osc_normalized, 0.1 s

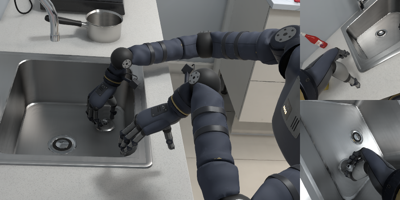R 589 -308 32, -21 -12 -97, 84 48 -24, 29, tips 15 25 124, 21 69 125, 4 69 125, -12 70 122, -28 72 110. L 492 51 244, 0 0 -100, -100 0 0, 96, tips 15 12 123, 21 -106 124, 4 -106 125, -13 -107 122, -28 -104 102. Camera 616 860 965, -12 -80 -58, -99 7 10

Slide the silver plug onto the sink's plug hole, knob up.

[0.000, 0.000, 0.000, 0.000, 0.000, 0.000, 0.55, 0.000, 0.014, 0.000, 0.000, -0.014, 0.000, 0.000, -0.015, 0.000, 0.000, -0.015, 0.000, 0.000, -0.015, 0.000, 0.000, 0.000, 0.000, 0.000, 0.000, 0.000, -1.00, 0.000, 0.000, 0.000, 0.000, 0.000, 0.000, 0.000, 0.000, 0.000, 0.000, 0.000, 0.000, 0.000, 0.000, 0.000]
